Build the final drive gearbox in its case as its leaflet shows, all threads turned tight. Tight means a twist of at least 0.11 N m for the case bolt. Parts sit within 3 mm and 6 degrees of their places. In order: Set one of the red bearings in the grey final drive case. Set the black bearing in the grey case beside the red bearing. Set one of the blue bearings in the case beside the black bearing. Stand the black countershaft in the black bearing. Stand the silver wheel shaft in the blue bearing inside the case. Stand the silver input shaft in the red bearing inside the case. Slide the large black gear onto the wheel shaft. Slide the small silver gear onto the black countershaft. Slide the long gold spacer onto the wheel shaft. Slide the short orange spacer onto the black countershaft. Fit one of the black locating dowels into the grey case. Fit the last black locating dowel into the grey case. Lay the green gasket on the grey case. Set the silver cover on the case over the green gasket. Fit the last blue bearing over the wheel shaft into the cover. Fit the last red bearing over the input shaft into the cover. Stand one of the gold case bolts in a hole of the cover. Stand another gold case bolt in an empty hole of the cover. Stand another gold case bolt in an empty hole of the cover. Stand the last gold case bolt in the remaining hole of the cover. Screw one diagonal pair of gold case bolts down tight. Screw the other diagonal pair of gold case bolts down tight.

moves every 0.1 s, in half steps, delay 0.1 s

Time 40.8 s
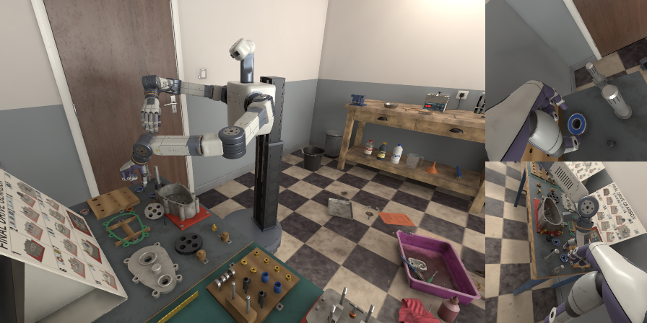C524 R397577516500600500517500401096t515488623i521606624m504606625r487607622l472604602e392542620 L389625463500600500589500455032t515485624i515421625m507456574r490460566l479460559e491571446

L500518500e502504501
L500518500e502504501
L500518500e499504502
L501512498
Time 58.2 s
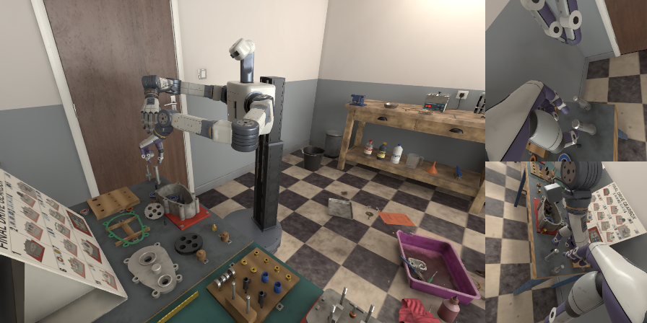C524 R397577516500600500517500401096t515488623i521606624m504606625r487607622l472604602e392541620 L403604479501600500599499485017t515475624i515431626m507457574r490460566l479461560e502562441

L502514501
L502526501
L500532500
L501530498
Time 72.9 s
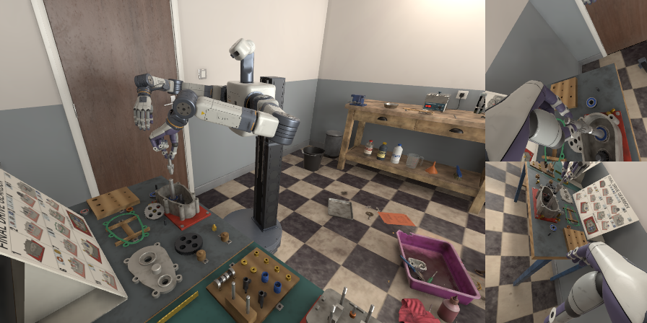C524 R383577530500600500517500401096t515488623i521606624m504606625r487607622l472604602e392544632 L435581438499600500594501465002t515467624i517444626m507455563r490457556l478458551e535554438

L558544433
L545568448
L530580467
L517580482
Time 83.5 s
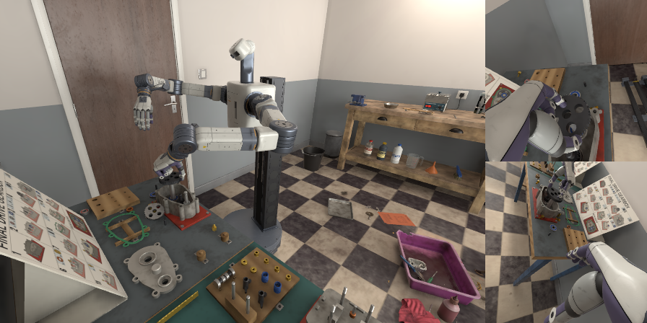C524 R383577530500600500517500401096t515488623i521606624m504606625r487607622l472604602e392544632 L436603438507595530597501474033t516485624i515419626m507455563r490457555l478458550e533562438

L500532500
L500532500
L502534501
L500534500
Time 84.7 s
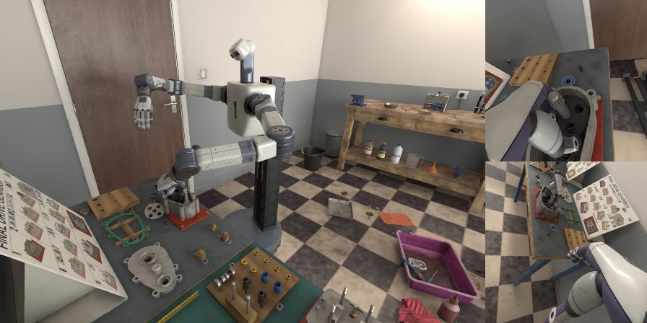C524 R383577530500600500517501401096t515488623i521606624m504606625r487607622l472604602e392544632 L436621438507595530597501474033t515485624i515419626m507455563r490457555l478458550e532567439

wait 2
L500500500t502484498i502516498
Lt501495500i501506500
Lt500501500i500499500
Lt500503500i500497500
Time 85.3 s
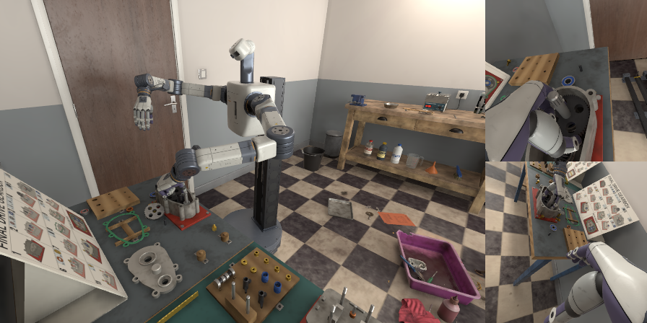C524 R383577530500600500517500401096t515488623i521606624m504606625r487607622l472604602e392544632 L436621438507595530597501475035t515486624i515419626m507455563r490457555l478458550e532567439

Lt500505500i500495500
hold
Lt500504500i500499500m500501502r500501502l500501501
Lt500502500m500501506r500501504l500501503
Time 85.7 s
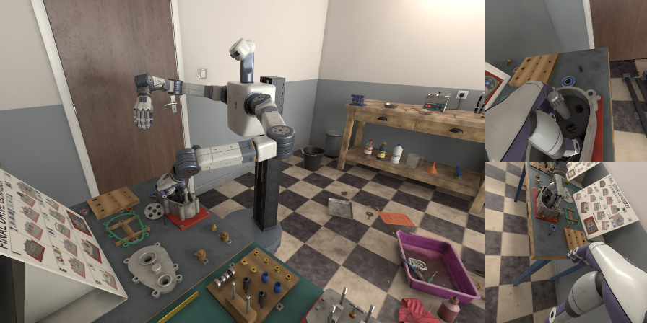C524 R383577530500600500517500401096t515488623i521606624m504606625r487607622l472604602e392544632 L436621438507595530597501474042t515491625i515414626m507455563r490457555l478458550e532567439

Ll500501503
Lm500500506r500501506l501502505
L500498500t500499500m500500506l501501503
L500490500r500500504l500500503
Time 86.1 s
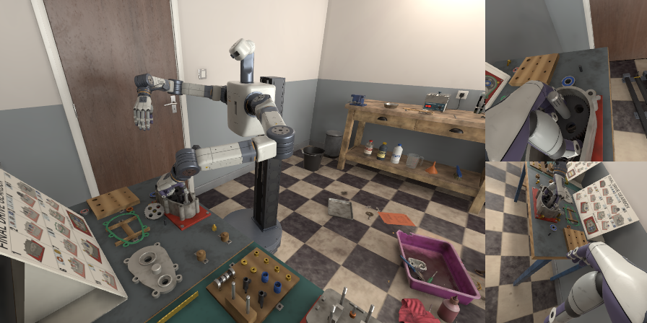C524 R383577530500600500517500401096t515488623i521606624m504606625r487607622l472604602e392544632 L436621438507595530597501474042t515493624i515415626m507456570r490459561l478460555e532567439

L500478500r500500502l500500503
L500464500m500500501r500500502l500500502
L500452500e504480498
L500436500r500500502l501500501
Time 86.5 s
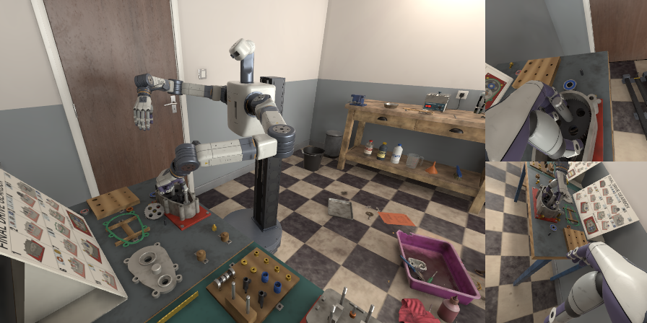C524 R383577530500600500517500401096t515488623i521606624m504606625r487607622l472604602e392544632 L436614438507595530597501474041t515492624i515415626m507456574r490459565l478460558e533565438

L500422500m500500501r500501501
L500414500
L500416500l500501501
L500426500
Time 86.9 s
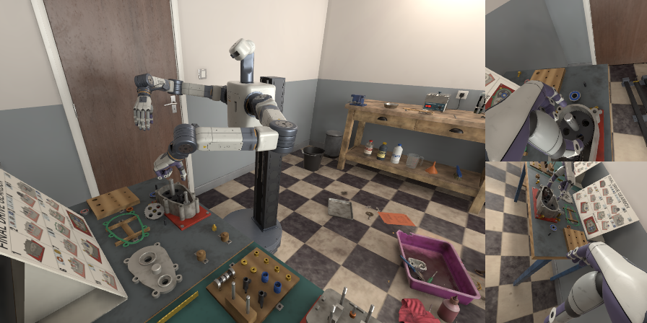C524 R383577530500600500517500401096t515488623i521606624m504606625r487607622l472604602e392544632 L436599438507595530597501475041t515492624i515415626m507456574r490460566l479460559e533562438

L500444500
L500468500
hold
hold
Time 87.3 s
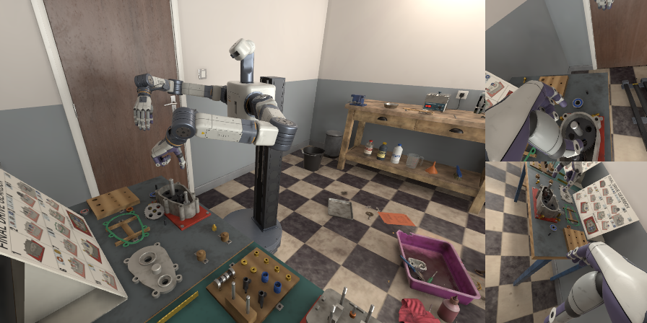C524 R383577530500600500517500401096t515488623i521606624m504606625r487607622l472604602e392544632 L436589438507595530597501475041t515492624i515415626m507456574r490460566l478461560e532559438

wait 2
L498500499
B500501504
B500501510
L501502498 B500502517
B499502525
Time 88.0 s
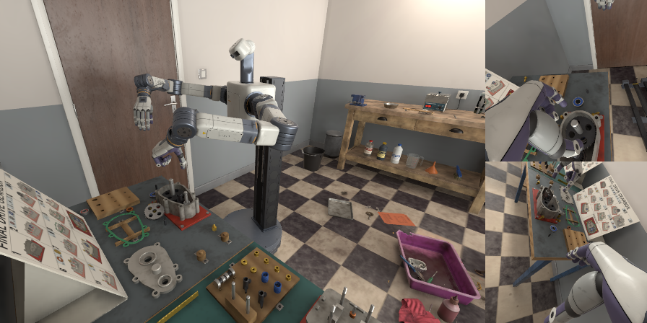C524 R383577528500600500518500402096t515488623i521606624m504606625r487607622l472604602e391544630 L437589437507595530597501476041t515492624i515415626m507456574r490460566l478461560e533559438

B499503532
B499504539
B499505546
B499505552
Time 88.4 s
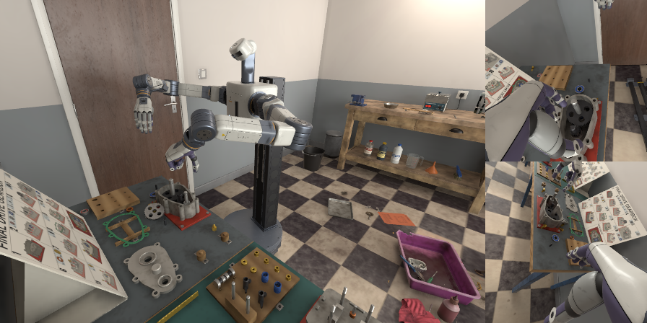C524 R389577516500600500526500404096t515488623i521606624m504606625r487607622l472604602e388544618 L451589430504595530599501484041t515492624i515415626m507456574r490460566l478461560e547559439

B498506557
B498507562
B499508567
B500509573
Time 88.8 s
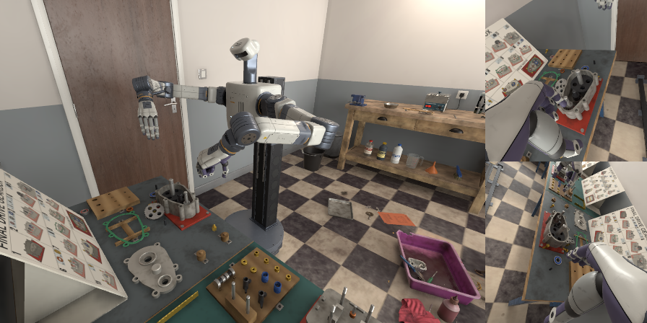C524 R404577494500600500542501409096t515488623i521606624m504606625r487607622l472604602e386544594 L479589419499595531600501501041t515492624i515415626m507456574r490460566l478461560e572559444

B500510577
B500510580
B501510582
B502511586
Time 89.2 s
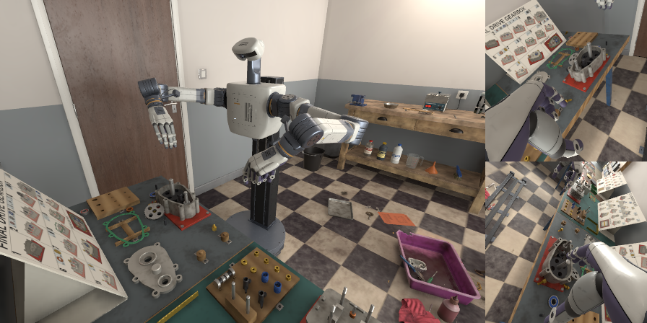C524 R432577464500600501563501423096t515488623i521606624m504606625r487607622l472604602e390544552 L523590411491595530597501526041t515492624i515415626m507456574r490460566l478461560e611559461

B502511586
B503511586
B504511587
B504511586
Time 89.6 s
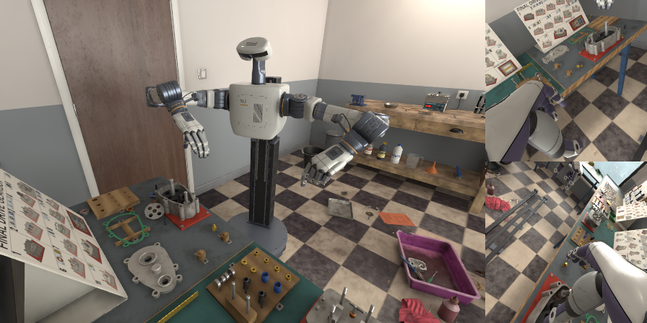C524 R461577444499600500579501439096t515488623i521606624m504606625r487607622l472604602e399544525 L562589412485595527588501547041t515492624i515415626m507456574r490460566l478461560e633559477

B505510587
B506509584
B506509581
B506508579
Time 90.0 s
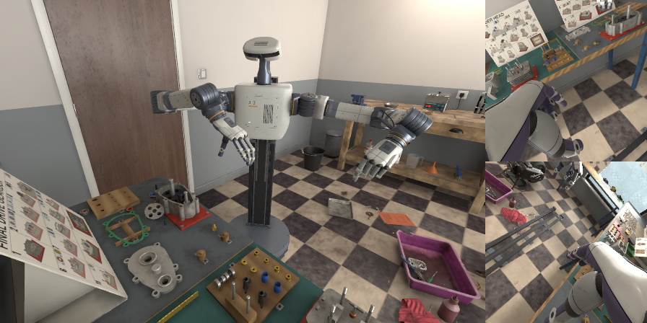C524 R498577429499600500592501460096t515488623i521606624m504606625r487607622l472604602e418544492 L604589423479595522574501567041t515492624i515415626m507456574r490460566l478461560e657559503

B506507575
B506506572
B506505566
B505505561
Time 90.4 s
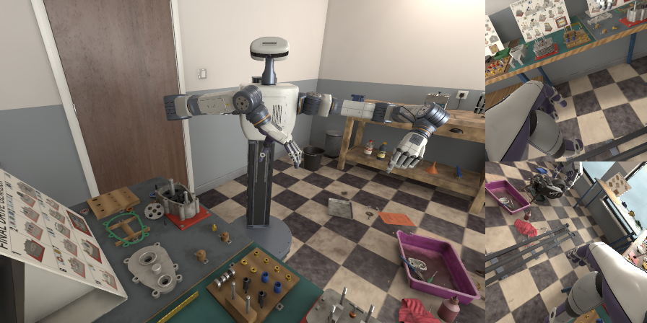C524 R533577423499600500598501482096t515488623i521606624m504606625r487607622l472604602e441544466 L637589441474595517557501582041t515492624i515415626m507456574r490460566l478461560e671559531

B505504556
B505503550
B504503544
B503502537
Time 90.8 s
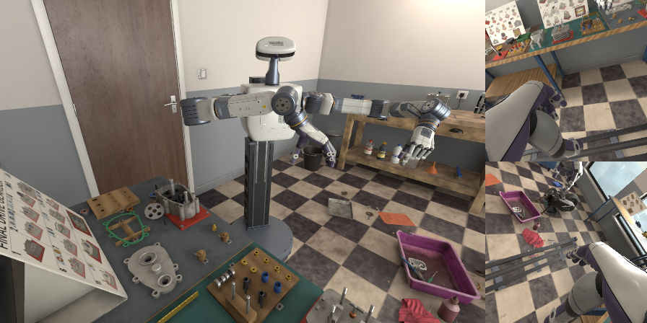C524 R559577423499600500600501498096t515488623i521606624m504606625r487607622l472604602e460544451 L658589458472595512543501590041t515492624i515415626m507456574r490460566l478461560e676559552

B502501530
B502501523
B502501515
B501500507
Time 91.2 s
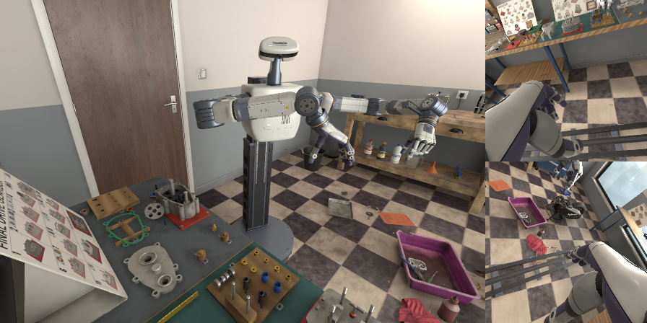C524 R572577425499600500600501507096t515488623i521606624m504606625r487607622l472604602e472544444 L668589469471595510534501594041t515492624i515415626m507456574r490460566l478461560e678559565

hold
hold
hold
hold
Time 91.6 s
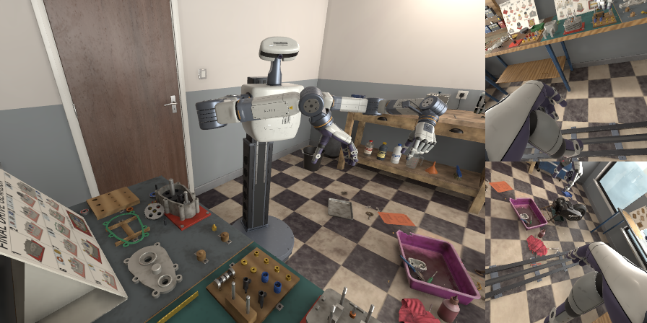C524 R574577425500600500600500509096t515488623i521606624m504606625r487607622l472604602e473544443 L669589471471595510533501594041t515492624i515415626m507456574r490460566l478461560e678559566

hold
hold
hold
hold
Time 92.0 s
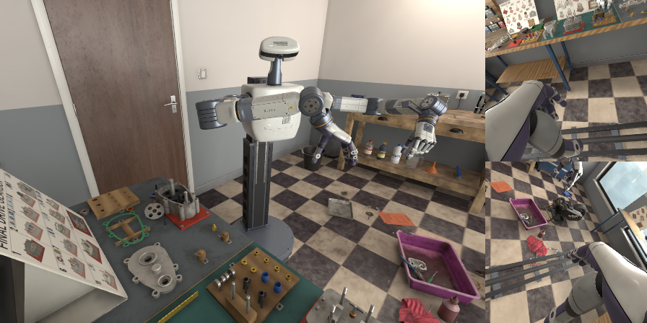C524 R574577425500600500600500509096t515488623i521606624m504606625r487607622l472604602e473544443 L670589471471595510533501594041t515492624i515415626m507456574r490460566l478461560e678559566

Rm500498500
Ri498500500m500481499r500489501l500498501
Ri496500500m500456485r500458494l502476507
Ri495500500m502445462r502437467l506446496
Rm502459456r503449447l507439468
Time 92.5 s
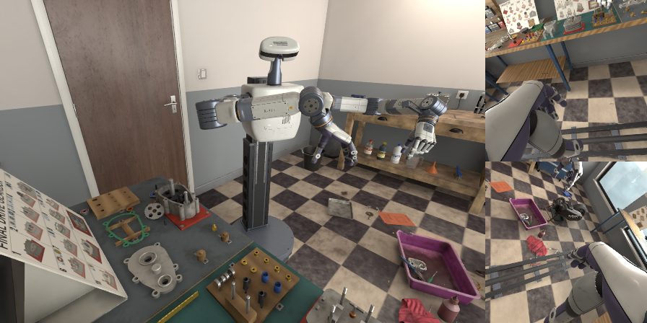C524 R574577425500600500600500509092t515488623i519606624m504584623r487590622l472598605e473544443 L670589471471595510533501594041t515492624i515415626m507456574r490460566l478461560e678559566

Ri498500500m502482469r502476457l504463454
Rl502489463
Rm500499494l500500484
Rt500501500i500499500m500500495r500501495l501500495
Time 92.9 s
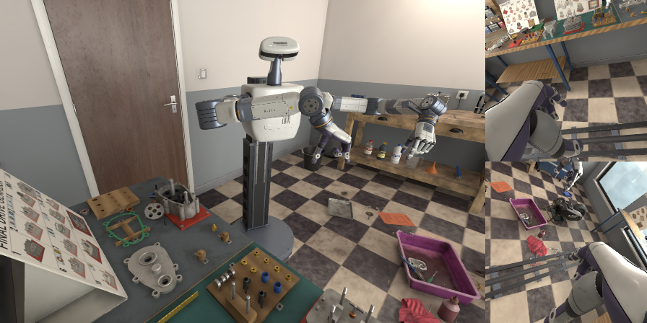C524 R574577425500600500600500509072t515488623i516605624m506544579r490539571l479539563e473544443 L670589471471595510533501594041t515492624i515415626m507456574r490460566l478461560e678559566

R483502500502502501500t500512501i500489501l500500498
R457506499501504503500t500509501i500491501
R429508497502506504500t500508501i500492501
R410510497504508505500t500504501i500495501r500500499
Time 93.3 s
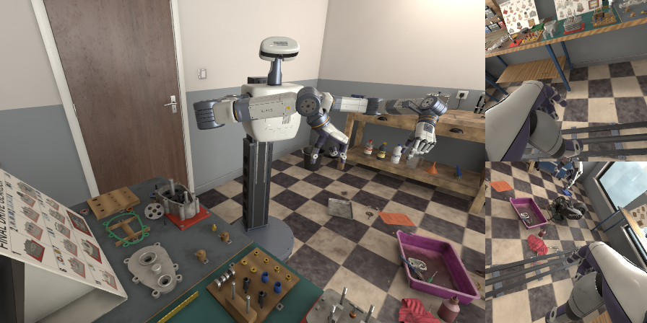C524 R570578425499600500600501507058t515497624i516596625m506544574r490540567l478539560e470544443 L670590471471595510533501594041t515492624i515415626m507456574r490460566l478461560e678559566

R397512498505510506500t500509501i500490501m500500498r500500498l501500498e418502528
R392514499505510506500t500503500i500497500m501500500r500500499l501500500
R392512499505510506500t500506500i500495500m500500498r500501498l500500499
R390512498505510506500t500497499i500505499m500500501r500500501l500500501
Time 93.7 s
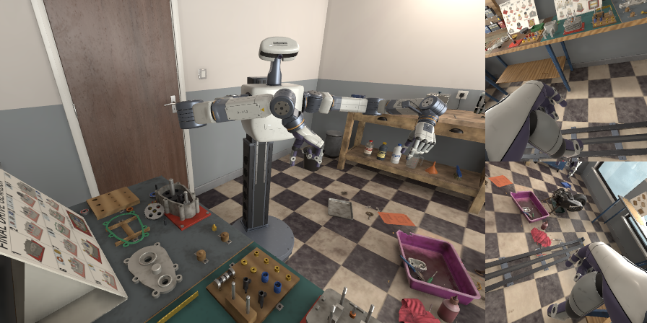C524 R550580425495600503600505501047t515504625i516588626m506544573r490540565l479539559e453546449 L669589471471595509533501594041t515492624i515415626m507456574r490460566l478461560e678560566

R391512496507510507500
R390514495507512507500
R391514496505510506500e433506551
R390514498505510506500e436504555
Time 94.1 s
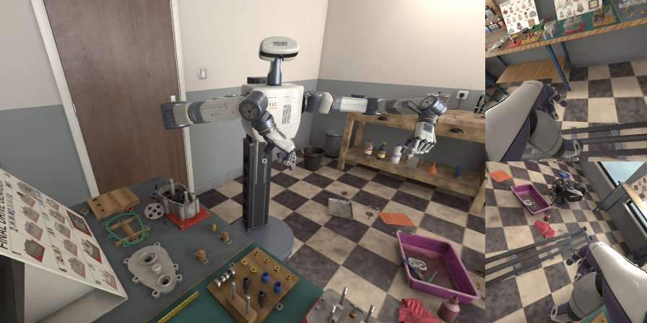C524 R527583424491599508599509493052t515501624i516593625m506544574r490540566l479539560e437549458 L670589471471595509533501594041t515492624i515415626m507456574r490460566l478461560e678560566

R392512499505510506500e444504554
R390514498507510507500e448506554
R393512497505510506500
R391514496505510506500
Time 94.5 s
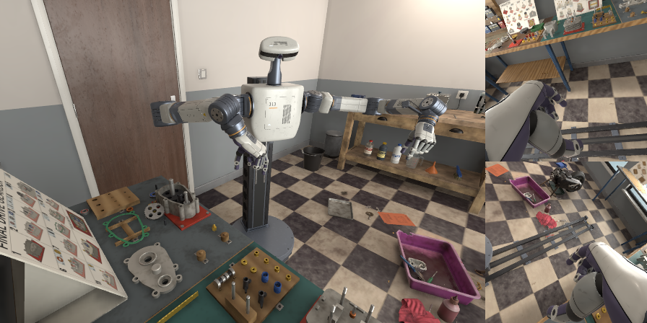C524 R504586423488598512598514486052t515501624i516593625m506544574r490540566l479539560e425550469 L669589471471595509533501594041t515492624i515415626m507456574r490460566l478461560e678559566

R391514496507510507500
R391512496507510507500
R390514498505512506500
R390514498505510506500
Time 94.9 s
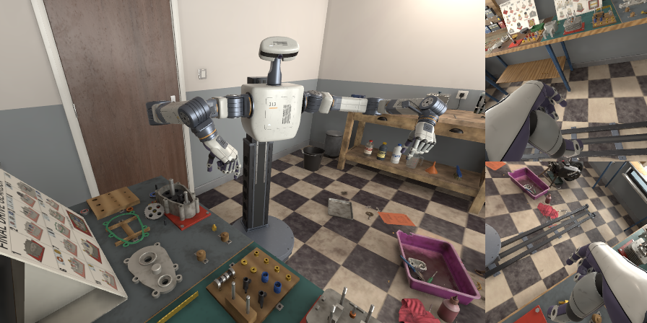C524 R478589422484597518596519479052t515501624i516593625m506544574r490540566l479539560e415552482 L670589471471595509533501594041t515492624i515415626m507456574r490460566l478461560e678559566

R389514496507510505500
R391512496508510506500
R393514497508510506500
R391516496505510506500
